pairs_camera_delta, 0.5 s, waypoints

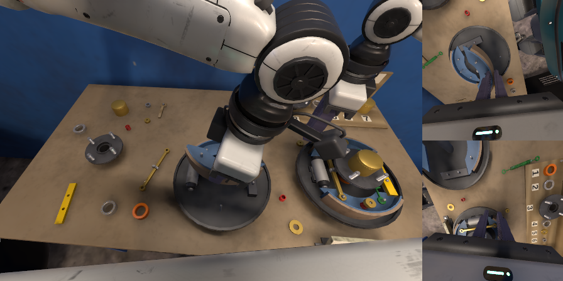R 250 -22 461, 0 58 81, 38 -75 54, 25. L 13 65 361, -21 52 83, -31 77 -56, 10. Base. Head -4 54. Camera 506, 0 -58 -81

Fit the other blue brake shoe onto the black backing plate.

R: position x=+0 y=+0 z=+0 | L: position x=+7 y=+78 z=+6 rotation rx=+0.5 ry=-8.8 rz=-9.8 grip=-10 | base forward=+0 left=+0 turn_left=+0.0
